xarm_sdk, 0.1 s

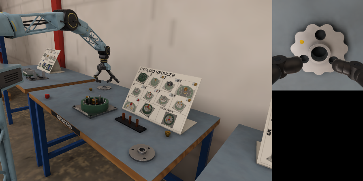R 885 -387 56, 0 0 -100, 30 -95 0, 46, tips 0 -36 158, 30 124 158, 0 33 160, -30 122 159. Camera -582 -553 432, 95 -8 -29, -7 -100 5
arm.set_servo_cartesian([885.3, -386.9, 55.6, -179.8, 0.2, 17.5])
arm.set_gripper_position(257)
arm.move_thumb(0.0, -36.0, 157.7)
arm.move_index(30.3, 123.9, 157.8)
arm.move_middle(0.0, 33.4, 159.8)
arm.move_ring(-30.3, 122.1, 159.3)

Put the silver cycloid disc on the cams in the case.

arm.set_servo_cartesian([883.6, -390.4, 38.9, -179.8, 0.2, 17.5])
arm.move_thumb(0.0, -35.9, 157.8)
arm.move_index(30.3, 125.3, 157.1)
arm.move_middle(0.0, 33.7, 159.6)
arm.move_ring(-30.3, 125.5, 156.1)
